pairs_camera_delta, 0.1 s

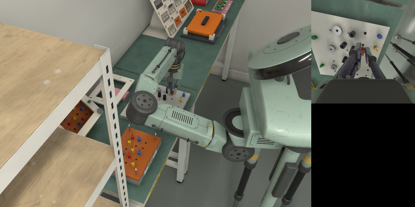R 79 -61 1534, 1 71 71, 97 16 -17, 10. Base. Camera 1094, 0 -71 -71

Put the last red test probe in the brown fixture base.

position x=-4 y=-23 z=-35 rotation rx=-0.1 ry=+0.0 rz=+0.0 grip=-10 | base forward=+0 left=+0 turn_left=+0.0
